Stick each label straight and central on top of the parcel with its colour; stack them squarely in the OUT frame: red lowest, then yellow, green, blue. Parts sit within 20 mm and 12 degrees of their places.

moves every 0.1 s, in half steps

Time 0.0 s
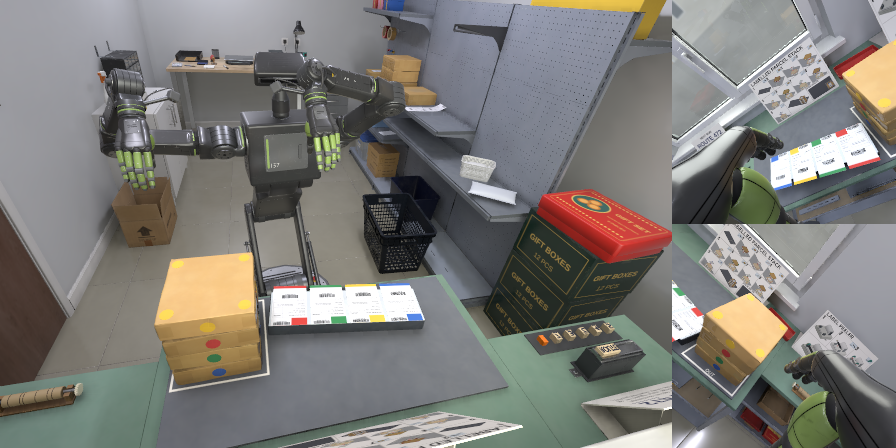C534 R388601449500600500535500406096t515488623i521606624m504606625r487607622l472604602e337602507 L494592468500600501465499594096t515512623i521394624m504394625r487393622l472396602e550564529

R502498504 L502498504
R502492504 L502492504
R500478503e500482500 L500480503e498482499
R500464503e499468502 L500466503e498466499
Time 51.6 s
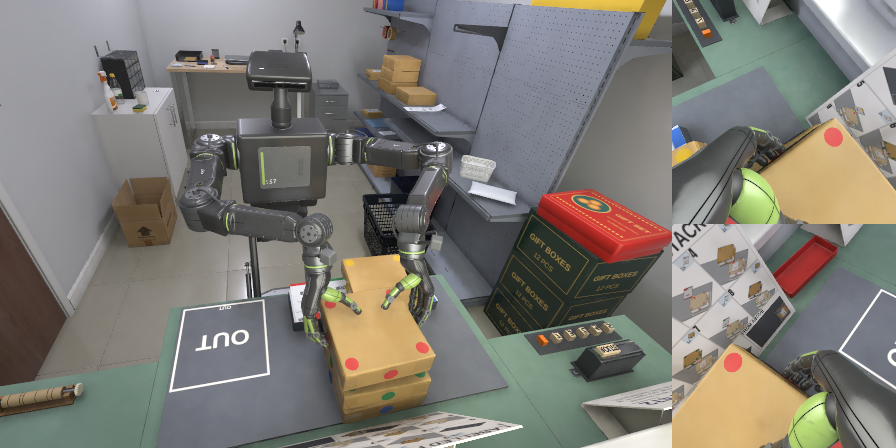C534 R510649373568572485431556454082t515499624i521596625m504597625r488595621l473596607e427607423 L547649384450571451418443503083t515501624i521403625m504403625r488405622l473404607e579591479

R435490530i500487502r500494501 L392486512497506505500i500515502m500515500r500506500e477486477
R423490534503498492500i500486502m501485501 L378488514i500516502
R417492535 L371490517m501515500
R414494535i500486501e403518505 L369494520i500516501m501515500
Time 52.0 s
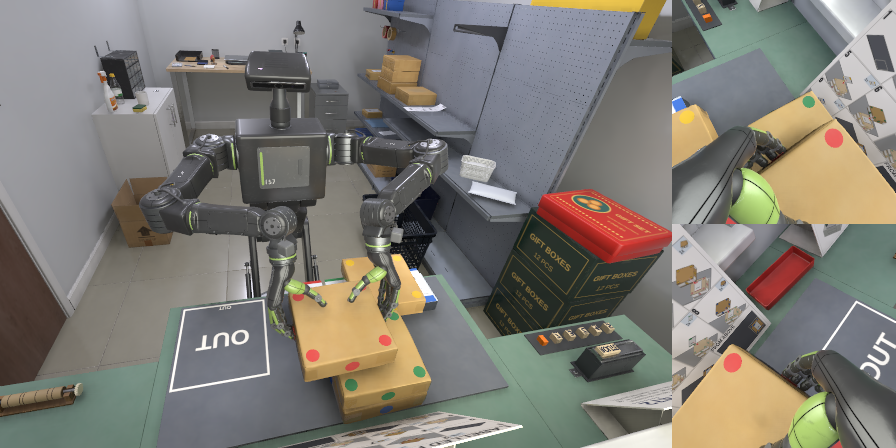C534 R492648377568572484430556455082t515499624i521596625m504596625r488594621l473596607e406608422 L530648387450572451417444503082t515501624i521404625m504404625r487406621l473404607e574588474

R414496535500496493500i500486501m500485500 L367494522497508508500m500516500
R414498535m500484500 L367496519i500516501
R414500535i500486501 L367498519i500516501
R414504532 L366504521
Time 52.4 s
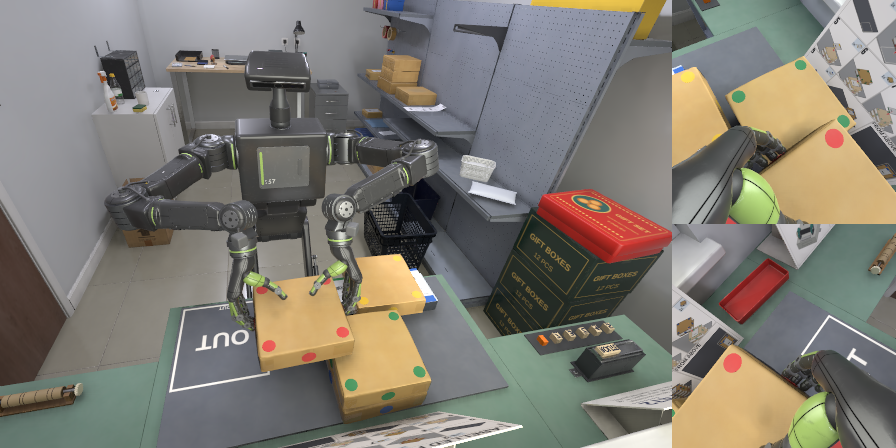C534 R466649383568572483430556455081t515499624i521595625m504596625r488594622l473596607e384610426 L504649392449571452417444504081t515501624i521405625m504405625r487406621l473404607e565586466

R417508532501496491500i500485501m500484499r500495501 L369506520497508508500i500516501r501503500e428496452
R417512532 L370510521m500516499
R418514533500496493500m500483499r500496501 L371512520i500517501
R421520532 L373520521497506508500
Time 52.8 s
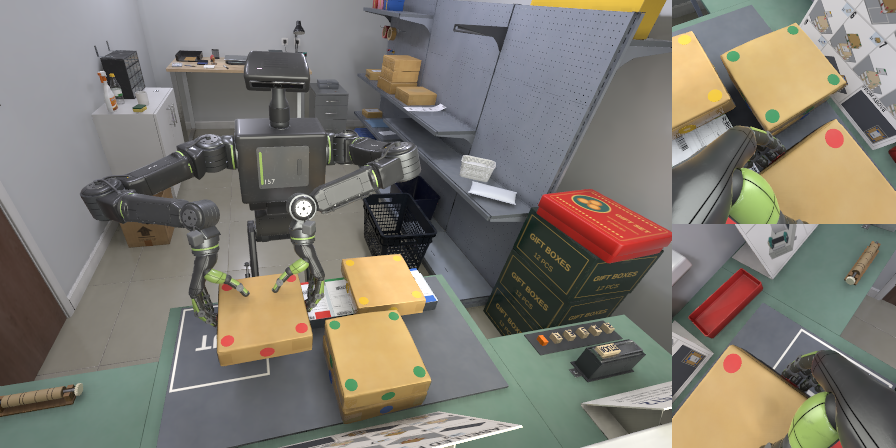C534 R443653388568571482430556456081t515499624i521595625m504595625r488594622l473596607e364612437 L482653396449572452417444505081t515501624i521405625m504405625r488407621l473404607e550585457

R422526531502496494500i500485501 L376526520r500502501
R426538529 L380536521497508508500
R432548528500498493500r500497500 L387546518m501516500
R444562527 L398560516i500517501r500501500e424560473
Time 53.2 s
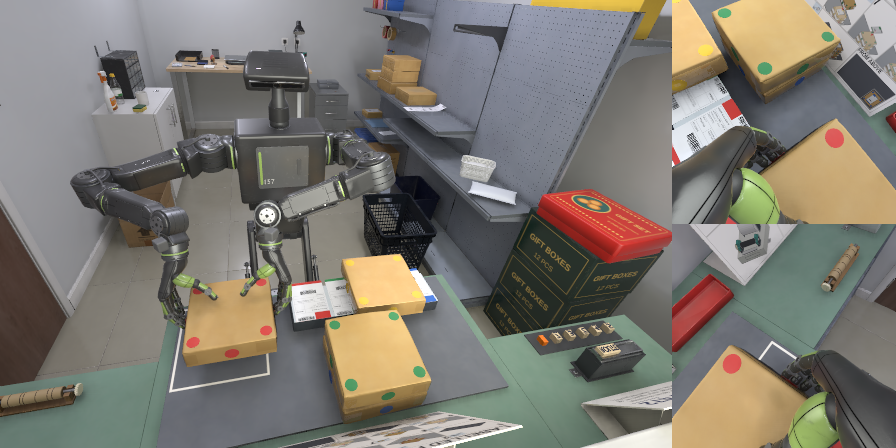C534 R425661392567572482429556457080t515499624i521595625m504595625r487594622l473596607e348613452 L464661400449572453417445506081t515501624i521405625m504405625r488407622l473404607e533590450

R459572523m501483499 L413570512e442590479
R482574519 L437572510499506509500e464604485
R502566514500496493500 L457564506r500501500e481602496
R516550511r500498500e504510498 L471548504e489582502
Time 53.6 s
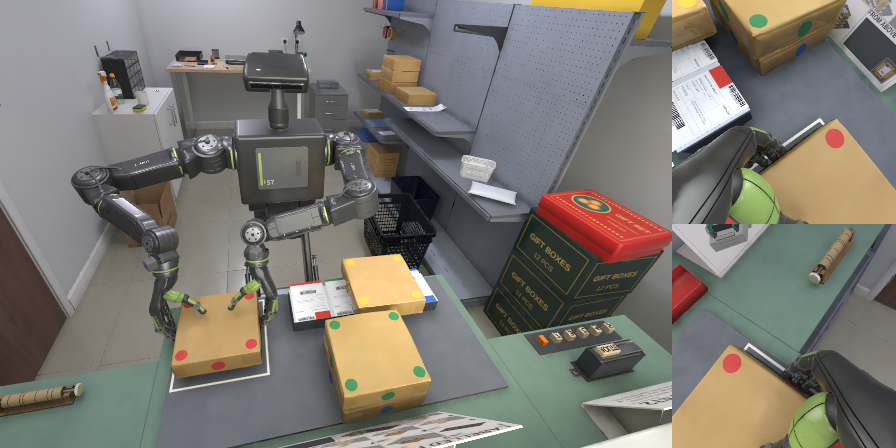C534 R415677394567572481429556457080t515499624i521594625m504595625r488594622l473596607e343616460 L454677402448572454417445507081t515501624i521405625m504405625r488406622l473404607e526609447

R523532509 L474532502i500518500e494562505
R524522507 L477520501m500517499e494546505
R525520510m500483500 L479518502497506508500r499500500e492538504
Ri499485501 Lr500499500e493522503
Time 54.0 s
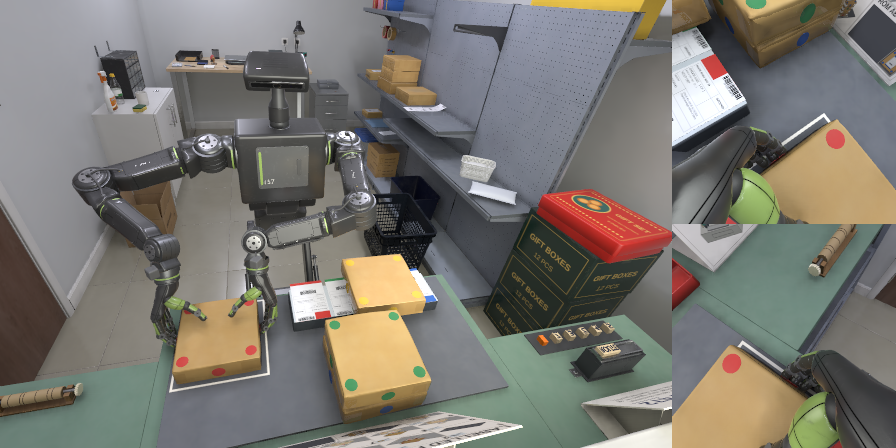C534 R415683394567572481429556457080t515499624i521594625m504594625r488593622l473596607e343617460 L453684402448572454417445507079t515501624i521407625m504407625r487407622l473404607e526619448

R528500510m500483500r500499500 Li500516501
L477496501i500515501m499514500
hold
R526498508 L479496502
R513498506r499500500 L494496505i500514501m500513500e509516504
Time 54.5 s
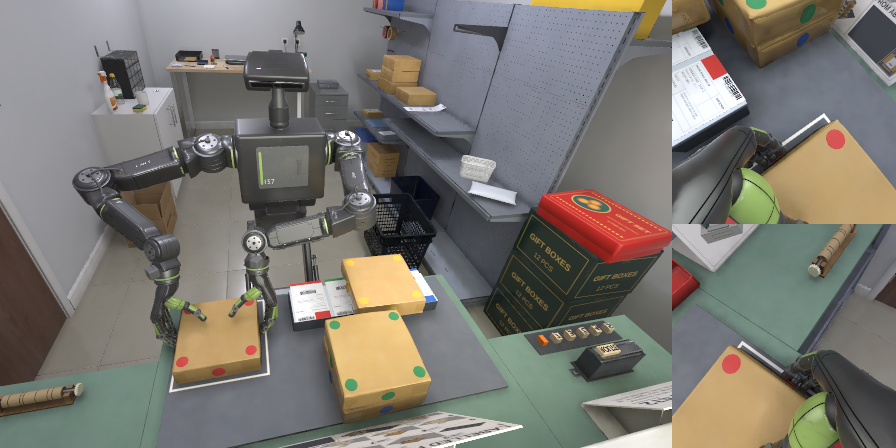C534 R414683394567572481429555457079t515499624i521593625m504593625r488593622l473596607e343617460 L454684402448572453417445508079t515501624i521408625m504407625r488406622l473404607e526619449

R497496500r500501500 L509494509t500493500i500509501m500508500r500505500l500505502e528526510
R484494498i500489501m500486499 L522492511t500487500i500502500m500501500r500512500l500511503e535520510
R475490497m500491499 L529484511t500487500i500498500m500497500r500512500l500511502
R478486499i500501500m500498499r500501500 L529466511t500488500r500512500l500513500
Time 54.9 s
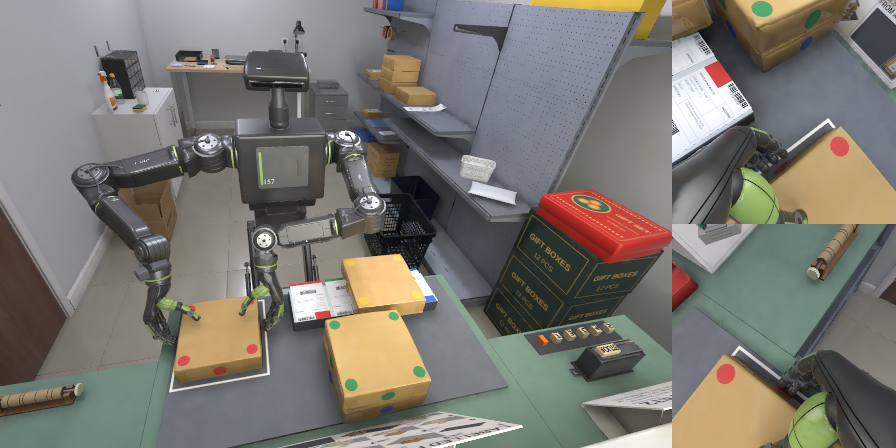C534 R411683394570570483431558456066t515499624i521581627m504579625r488594622l473596607e341615462 L457682404445570454419442509064t515490624i521411626m504410625r488416622l473415609e533622450

R487482498i500510499m500510500 L521450512502496501500t500489500r500511500l500510500
R496480499i500512499m500514501 L518452523512482501500t500493500i500506500m500505500r500495500l500494500
R497478500 L524464536522470501500t500499500i500503500m500505500r500504500l500502500
R499474502m500506500 L528474547528462502500t500498500i500510500m500512500l500503499
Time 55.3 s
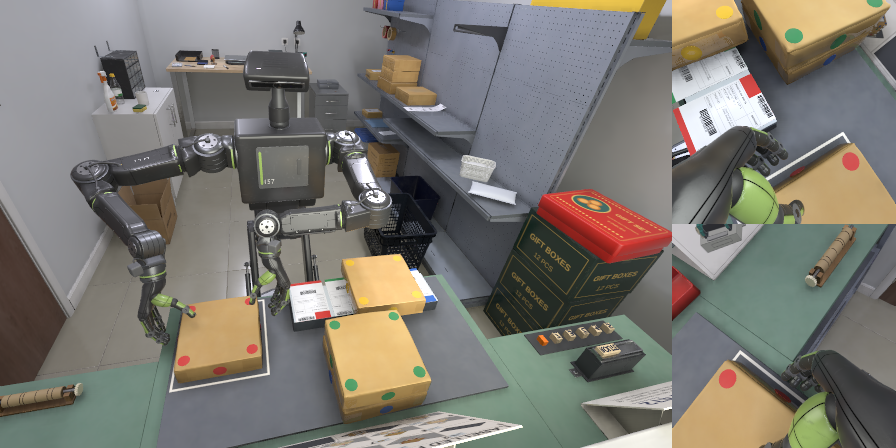C534 R409679393570569483432558456078t515499625i521593626m504593626r488595622l473596607e340614464 L463673409452574454419442491053t515481624i521413626m504413626r488423622l473421610e536618450

R500472500 L532482552528458505500i500510500m500512500r500505500l500503499
R502474494502500501500i500501500 L535490554529456508500i500510500m500512500r500502500l500502500
R502476487506500502500 L535494554528456512500m500506500
R501476481509500501500 L535496554526456516500t500499499i500503499m500501499l500503500e532514513
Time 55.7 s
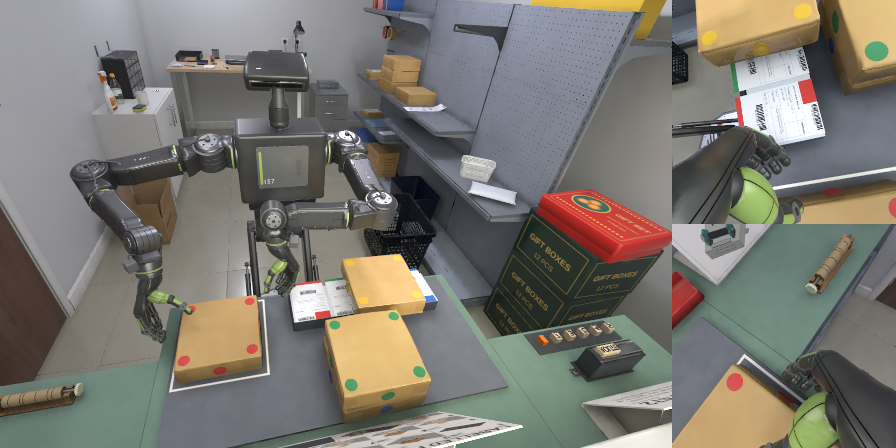C534 R409674391569570485431559458080t515499625i521594626m504594625r487595622l473596607e341613463 L470671420461580456433442454039t515479624i521424626m504426626r488427622l472424609e540620452

R499472480510500502500 L537500555525456517500t501482496i499511498m500505499e543502515
R501470478509500504500 L537502555522456521500t500501500i500501500m500501500e553506522
R501470481509500504500 L537502555520456524500t500492498i500506499m500504499
R501472481509500501500 L537502555518456527500t499509502i500498501m500499501
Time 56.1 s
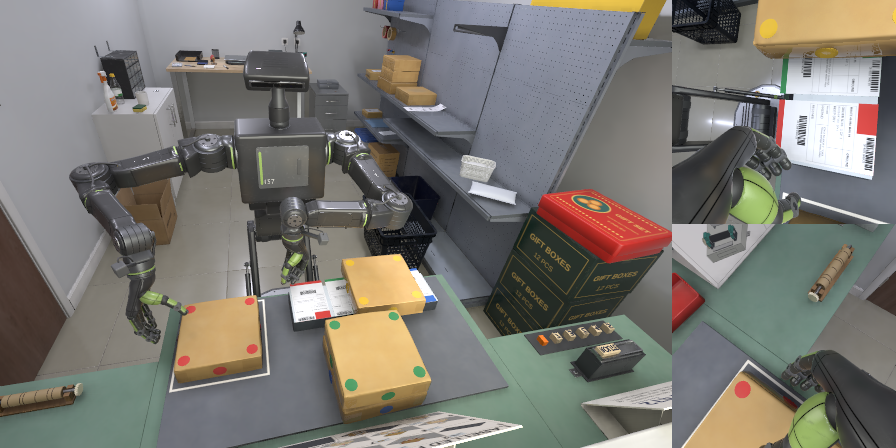C534 R408668386568573490430561463080t515499625i521594626m504594625r487595622l473596607e344613458 L478672432463582456461443427026t516471623i521431625m504429625r488427622l472426609e551622457

R502474484507498500500 L537504555515458528500
R500478486506498502500 L537506555509458529500
R499482487506500502500 L535504554506460526500
R499486487506500502500 L528502544504468522500
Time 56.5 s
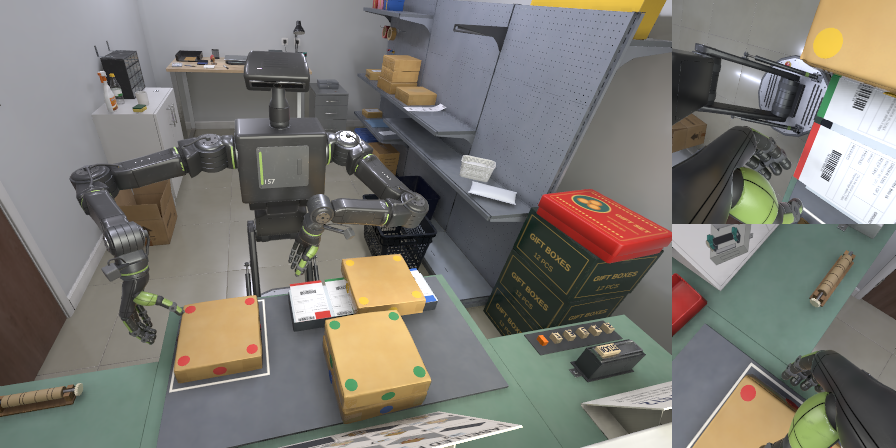C534 R408665383568574494430562465080t515499625i521594626m504594625r487595622l473596607e346612455 L485672443462577449497444417035t515478624i521428626m504427626r488427622l472426609e567629469

R501490488 L520502534502476518500
L511502520500486510500
hold
hold
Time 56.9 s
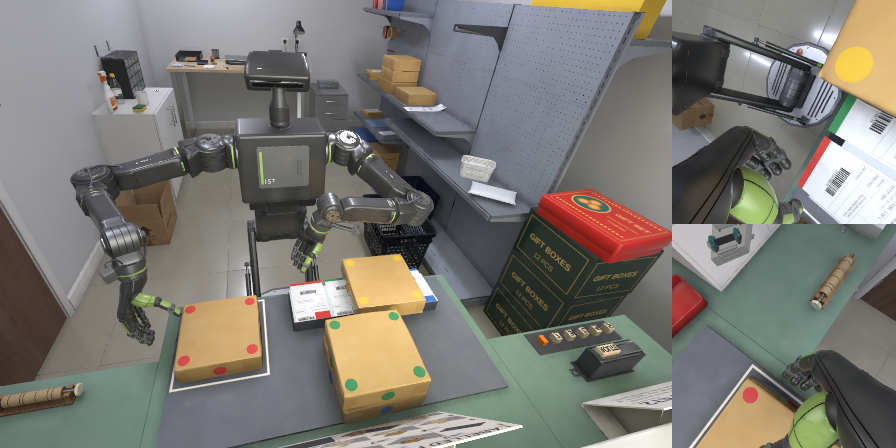C534 R408664381567574495429562466080t515499625i521594626m504594625r487595622l473596607e347612453 L487673445461575446508444417036t515478624i521428626m504427626r488427622l472425609e573632476

hold
hold
R503496502 L503498502
R505496503 L506498502
hold
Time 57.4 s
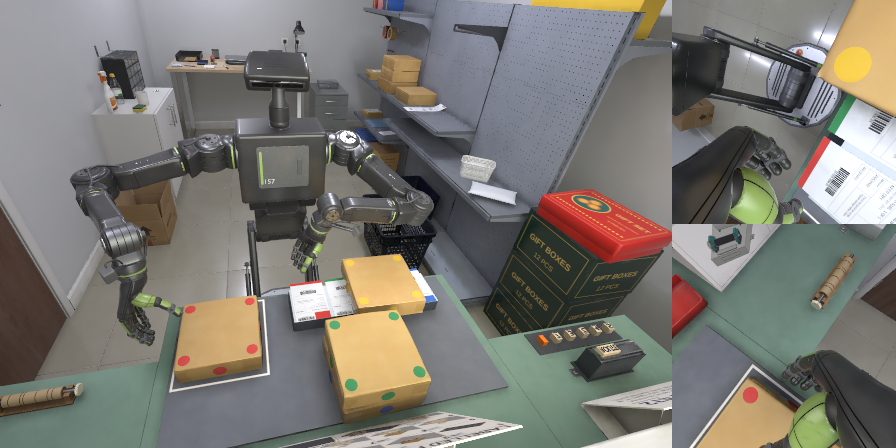C534 R408664381567574495429562466080t515499625i521594626m504594625r487595622l473596607e347612453 L488673445461575446507444417036t515478624i521428626m504427626r488427622l472425609e573631476

hold
hold
L503520502
L508540503
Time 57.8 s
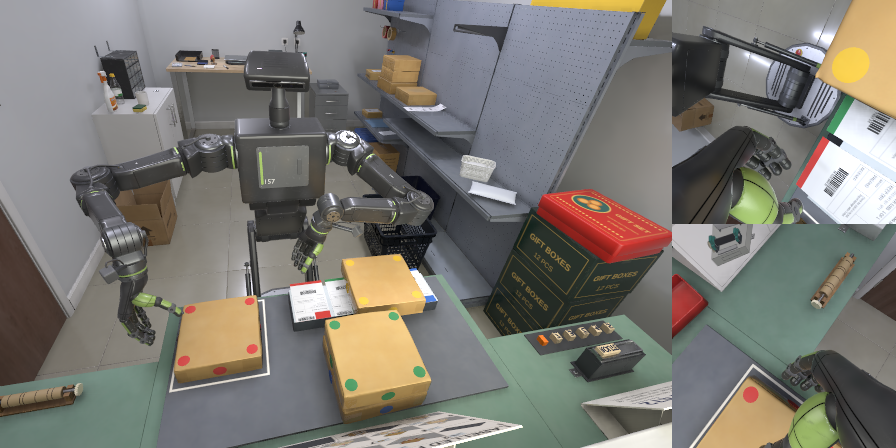C534 R408664381567574495429562466080t515499625i521594626m504594625r487595622l473596607e347612453 L488674445461575446507444417036t515478624i521428626m504427626r488427622l472426609e573632477

L510552502
L513550499
L511538491
L511522481
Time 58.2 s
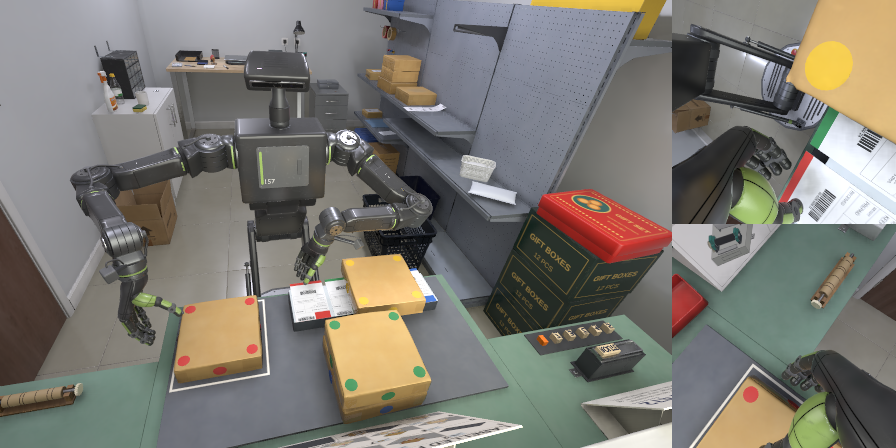C534 R408664381567574495429562466080t515499625i521594626m504594625r487595622l473596607e347612453 L490685444461575446507444417036t515478624i521428626m504427626r488427622l472425609e574637480

L507506476
L507494476
L505484486
L504480498t500493500i500507500m500507500r500507500l500506500
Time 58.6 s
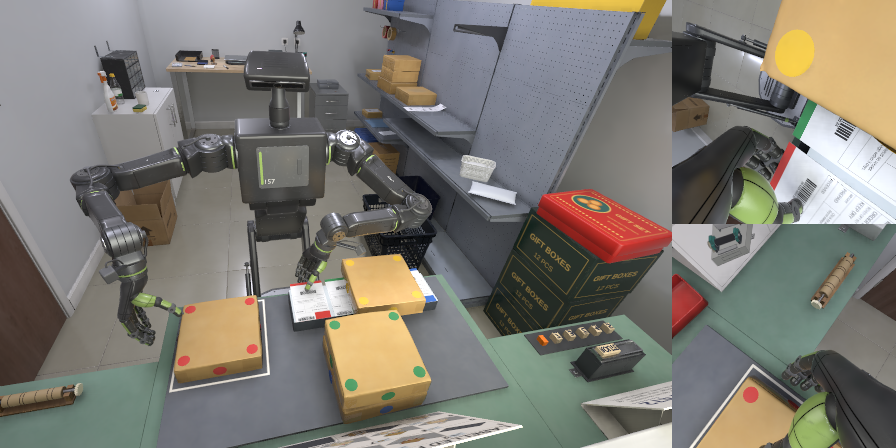C534 R408664381567574495429562466080t515499625i521594626m504594625r487595622l473596607e347612453 L491685439461575446507444417036t515478624i521428626m504427626r488427622l472426609e573636479

L501484506t500487500i500514500m500513500r500513500l500512500
L501494506t500487500m500513500r500513500l500512500
L501498506t500495500m500507499r500506499l500505500
L500500507t500498499m500502499r500504499l500504500
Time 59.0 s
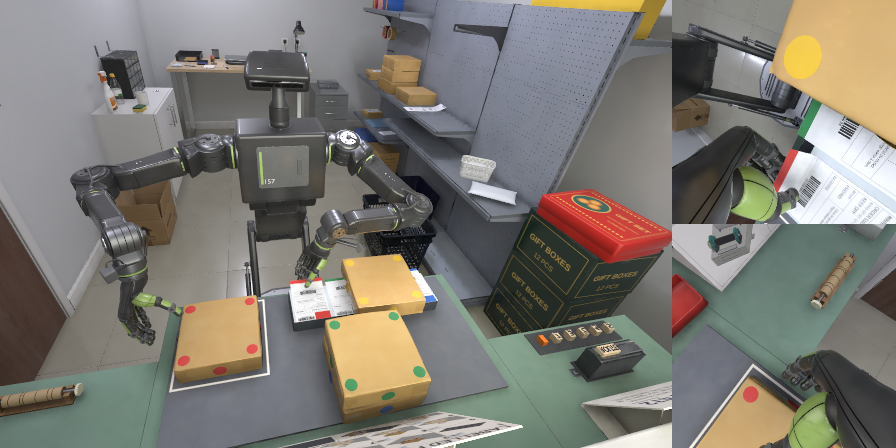C534 R408664381567574495429562466080t515499625i521594626m504594625r487595622l473596607e347612453 L491683440461575446507444417010t515466625i521441626m504440626r488440622l472438609e573635479

Lt500498499i500503499m500502499
L500500507t500498500i500501500r500501500
Lt500499500i500501500m500501500
Lt500497500i500504500m500504500r500504500l500505500
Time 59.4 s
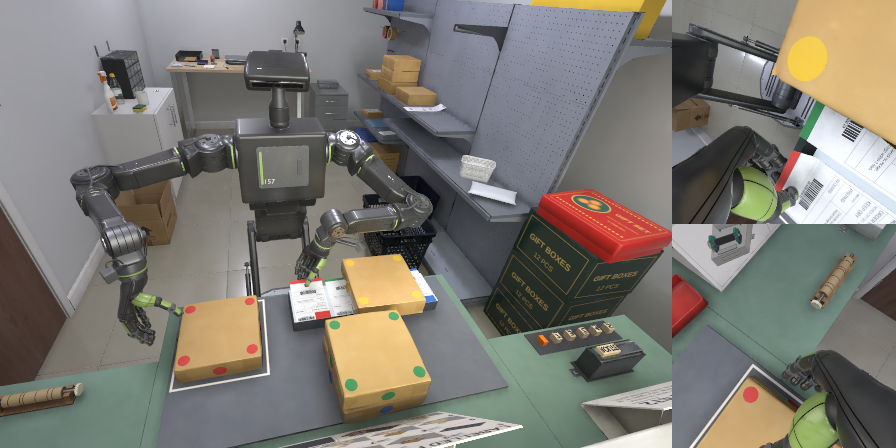C534 R408664381567574495429562466080t515499625i521594626m504594625r487595622l473596607e347612453 L491683441461575446507444417006t515464624i521443626m504443625r488442621l472440609e574636479

Lt500496500i500506500
Lm500505500r500505500l501505500
Lt500496500m500504500r500504500l501503500
Lt500499500i500503499m500499500r500507500l500506500
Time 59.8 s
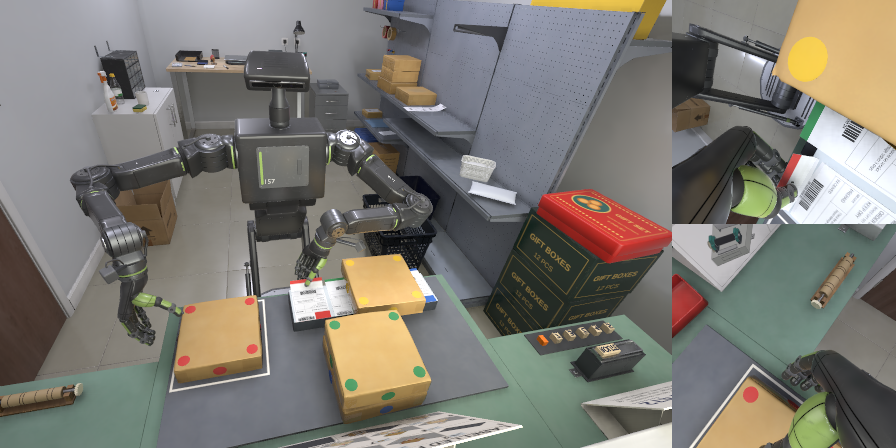C534 R408664381567574495429562466080t515499625i521594626m504594625r487595622l473596607e347612453 L491683441461575446507444417000t515461624i521448626m504447625r488447621l472446609e574636479

Lt500498499m500499500r500505500
hold
Lr500501500
hold
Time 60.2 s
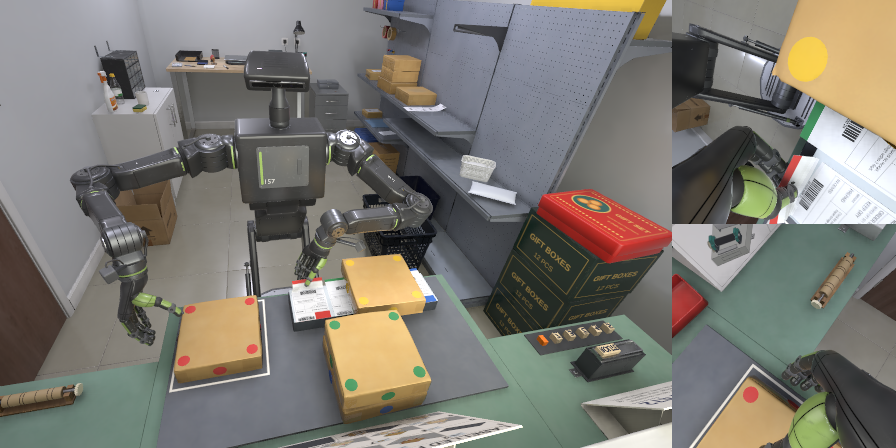C534 R408664381567574495429562466080t515499625i521594626m504594625r487595622l473596607e347612453 L491683441461575446507444417000t515462624i521449626m504446625r487452622l472451609e574636479

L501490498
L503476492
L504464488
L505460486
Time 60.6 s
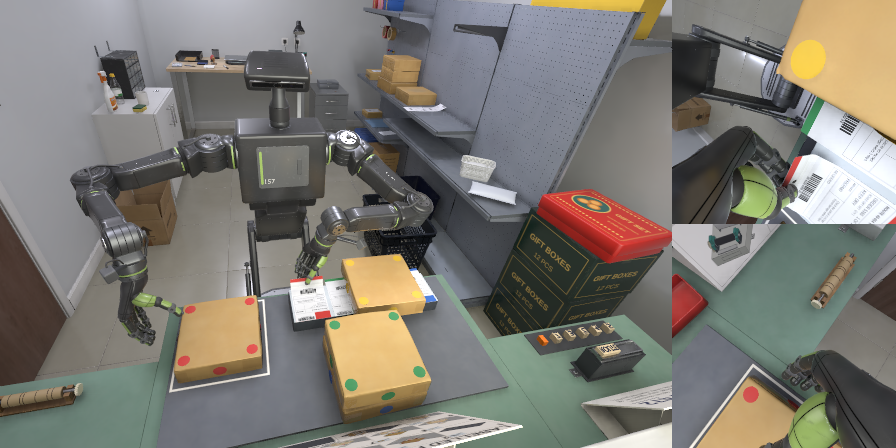C534 R408664381567574495429562466080t515499625i521594626m504594625r487595622l473596607e347612453 L491679439461575446507444417000t515462624i521448626m504446625r487452622l472451609e573634478

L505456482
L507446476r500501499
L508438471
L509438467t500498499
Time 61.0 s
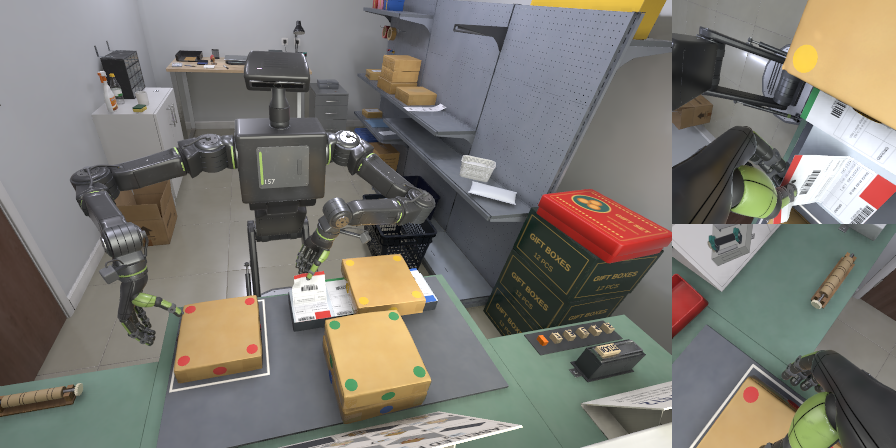C534 R408664381567574495429562466080t515499625i521594626m504594625r487595622l473596607e347612453 L493669434461575446507444417000t515461624i521448626m504446625r487453621l472451609e573628475

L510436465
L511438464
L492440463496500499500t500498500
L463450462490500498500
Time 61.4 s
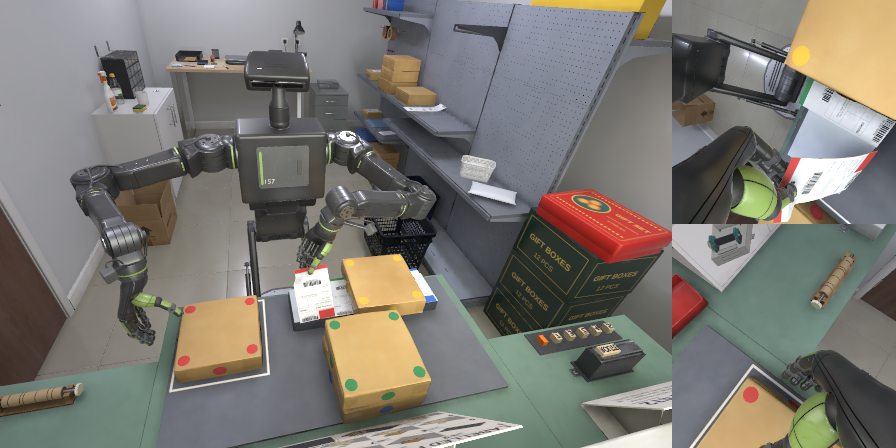C534 R408664381567574495429562466080t515499625i521594626m504594625r487595622l473596607e347612453 L493656425461575446507444418000t515461624i521449626m504446625r487453621l472451609e570621469

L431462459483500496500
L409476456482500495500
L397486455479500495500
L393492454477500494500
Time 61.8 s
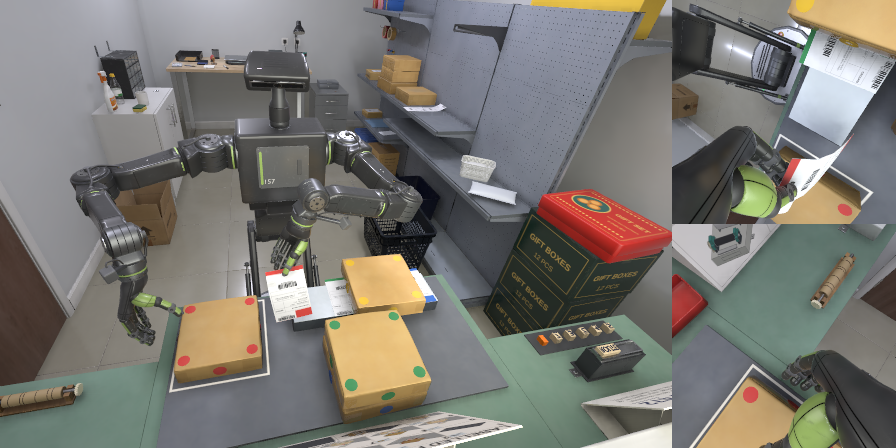C534 R408664381567574495429562466080t515499625i521594626m504594625r487595622l473596607e347612453 L475650415464569437505434425000t515461624i521449626m504446625r487453621l472451609e555617457

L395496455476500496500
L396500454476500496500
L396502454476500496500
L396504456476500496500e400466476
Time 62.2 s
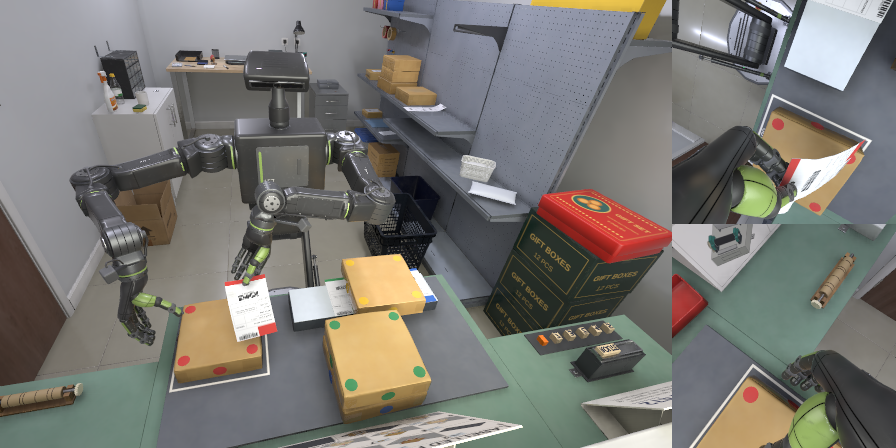C534 R408664381567574495429562466080t515499625i521594626m504594625r487595622l473596607e347612453 L455650405466560428502423436000t515461624i521449626m504446625r487453621l472451609e533614449

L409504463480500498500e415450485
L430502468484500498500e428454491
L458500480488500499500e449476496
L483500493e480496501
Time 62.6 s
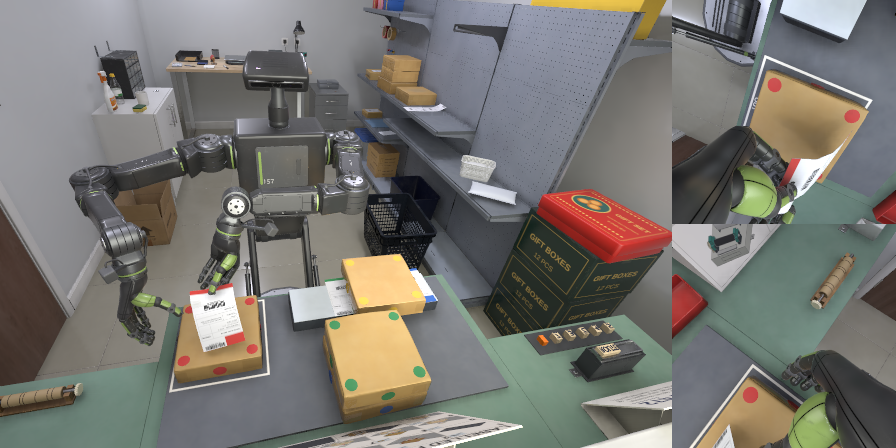C534 R408664381567574495429562466080t515499625i521594626m504594625r487595622l473596607e347612453 L436650397468550420500415447000t515461624i521449626m504446625r487453621l472451609e518605447

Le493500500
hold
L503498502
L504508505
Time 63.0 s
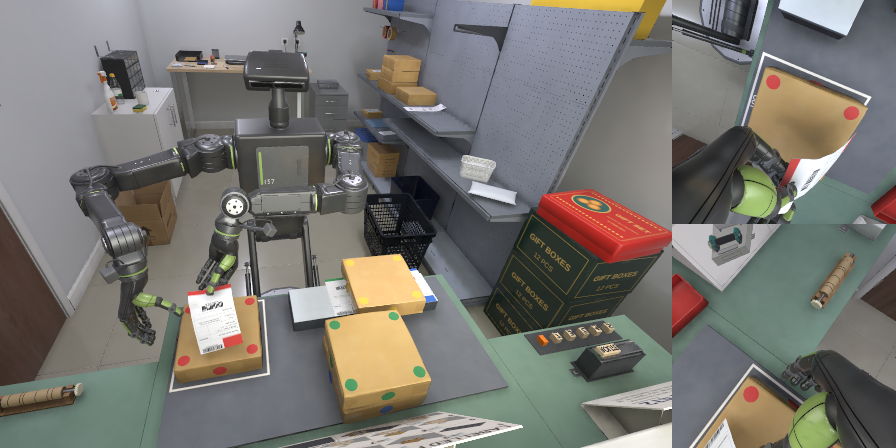C534 R409664381567574495429562466080t515499625i521594626m504594625r487595622l473596607e348612453 L436650396468550419500415448000t515461624i521449626m504446625r487453621l472451609e518605447

L505524506
R510498502502500501500 L505536513
R528500502506500502500 L502538521
R548500505509500501500 L499536529503500502500
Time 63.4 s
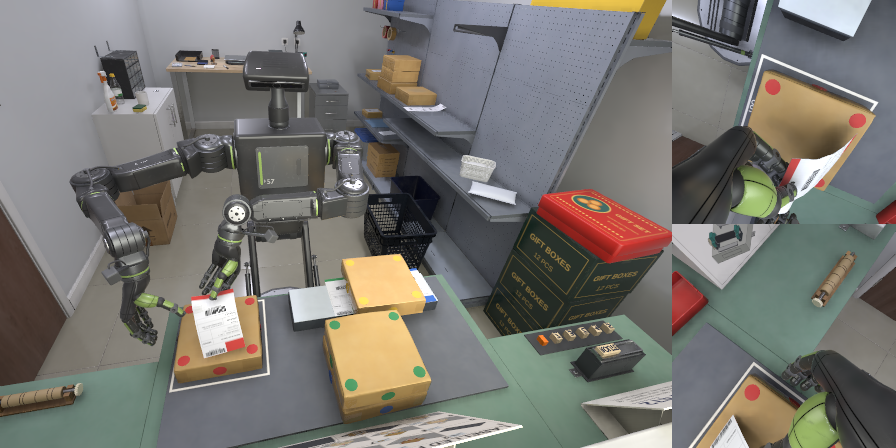C534 R411664381567574497429562467080t515499625i521594626m504595625r487595622l473596607e349613451 L436657399468550420500415447000t515461624i521449626m504446625r487453621l472451609e519609447

R567502506510500502500 L497534532506500502500
R577504505512498504500 L496534534509500501500
R581506503515498503500e561504445 L495534531510500502500
R577508505512500504500e559502451 L495536528517500504500
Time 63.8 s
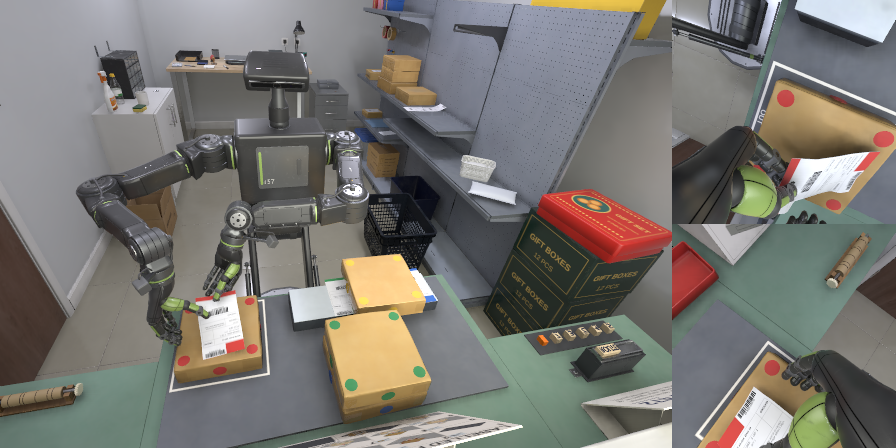C534 R426666382565576504428564472080t515499625i521594626m504595625r487595622l473596607e359614441 L435665405467554423501418443000t515461624i521449626m504446625r487453621l472451609e519613447

R571510511508500503500e547504465 L496538524521500505500
R557512513506500502500 L496536519523500506500
R545512512 L497534515524500507500
R530508509 L498526513521500505500
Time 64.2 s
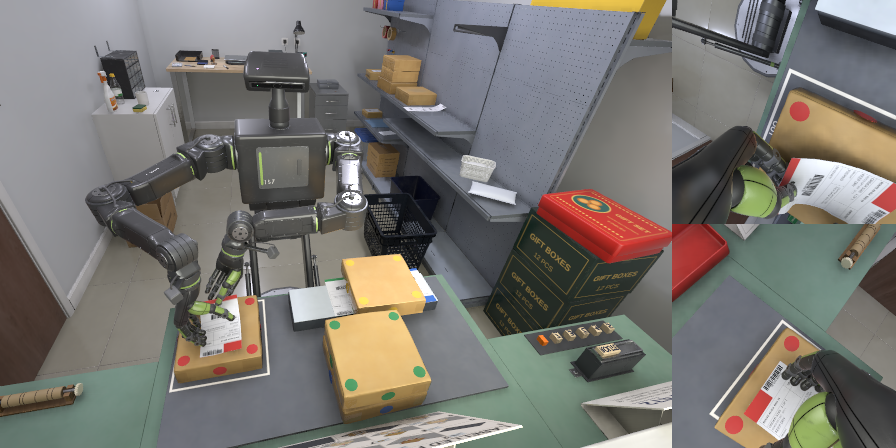C534 R438668384564576508427564476080t515499625i521594626m504595625r487595622l473596607e368615434 L434674409464565433505429430000t515461624i521449626m504446625r487453621l472451609e519620448

R515504506
hold
hold
L502498501
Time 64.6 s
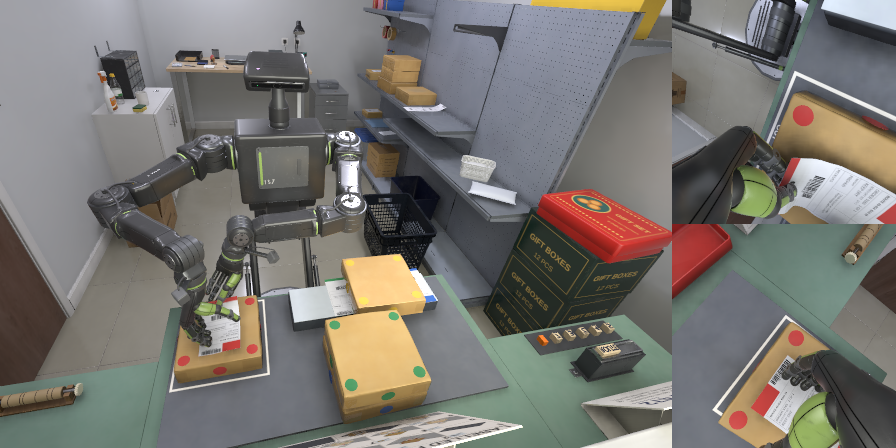C534 R440669384564576508427564476080t515499625i521594626m504595625r487595622l473596607e369616434 L433676410464567436505432426000t515461624i521449626m504446625r487453621l472451609e518621448

R505502506
R516514511
R518524513500498500500
R511526508
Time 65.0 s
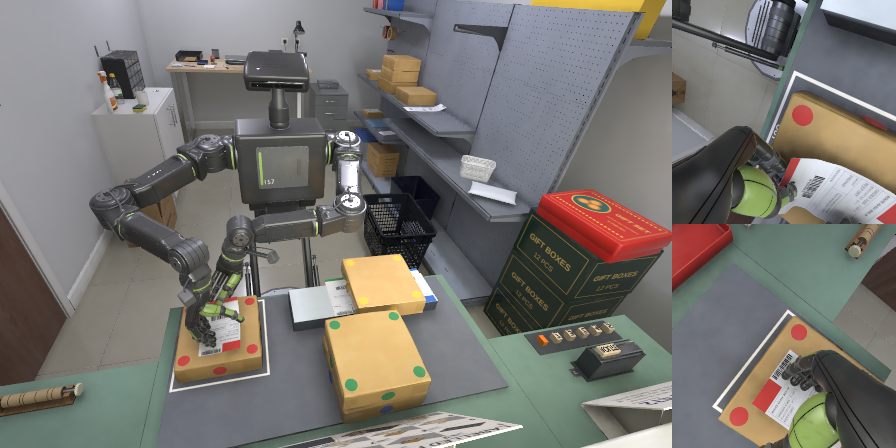C534 R442672385564576508427564476080t515499625i521594626m504595625r487595622l473596607e370617434 L433676410464567436505432426000t515461624i521449626m504446625r487453621l472451609e518621448

R504520505 Li500501500
Lt500501500i500501500
Lt500503500i500498500m500498500r500497500l500498500
Rm500503500r500503500 Lt500504500i500496500m500495500r500495500l499496500
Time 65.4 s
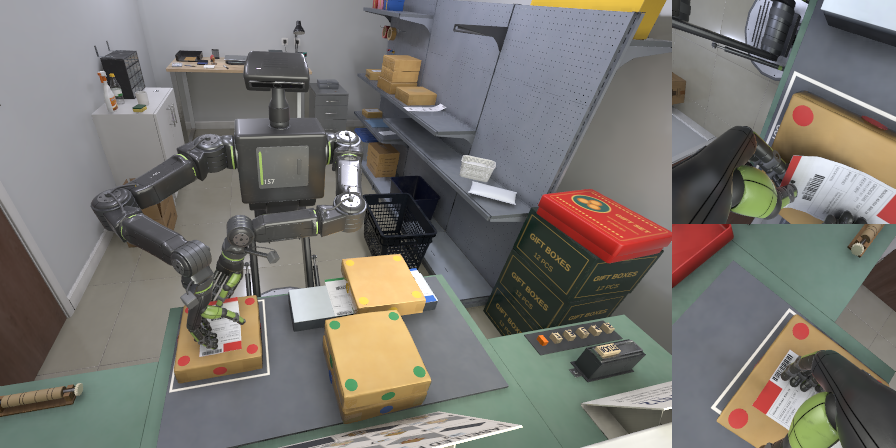C534 R442674386564577508427563475078t515499625i521593626m504592625r488593622l473596607e370618433 L434676410464567435505432427000t515462624i521448626m504446625r487452621l472451609e518621448

Ri500502499 Lt500510500i500486499m500489500r499482502l500487500
Ri500503499m500504500 Lt500513500i500478498m500487500r500485501l499483501
Rr500504500 Lt500509500i500479496m500491500r501491499l500487500
Ri500503500m500505501r500505500 Li500483497r501495499l501491500
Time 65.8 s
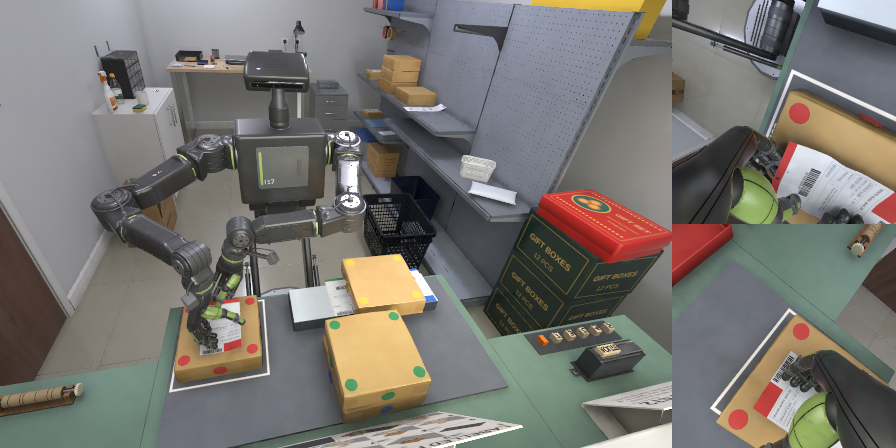C534 R442674385564577508427563475078t515499625i521593625m504592625r488592622l473596607e370618433 L434676409464567435505432427027t515474624i521433624m504432626r487436622l471434610e518621448

Rr500506500 Li500489499r500494500
R502508504m500506501 L501496508500502500500i500503502r500495501
Ri501503500m500506500r500506500 Li500508503m500498500r500498500
Li500508502
